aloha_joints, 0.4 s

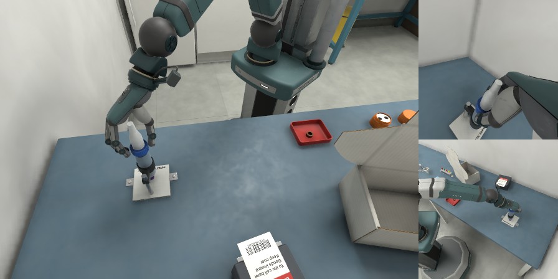R joints -10 25 90 24 34, 700 139 161, 9 35 -93, 96 -29 -1, 43, tips 15 17 125, 22 75 126, 4 75 125. Torso joints 487. Base. Camera 793 480 576, -43 -46 -78, -74 68 0
[-0.166, 0.434, 1.562, 0.422, 0.586, 0.45, 0.015, 0.017, 0.125, 0.022, 0.075, 0.126, 0.004, 0.075, 0.125, 0.487, 0.000, 0.000, 0.000]

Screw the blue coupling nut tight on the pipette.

[-0.214, 0.493, 1.420, 0.573, -0.304, 0.48, 0.015, 0.016, 0.125, 0.022, 0.078, 0.126, 0.004, 0.077, 0.125, 0.487, 0.000, 0.000, 0.000]
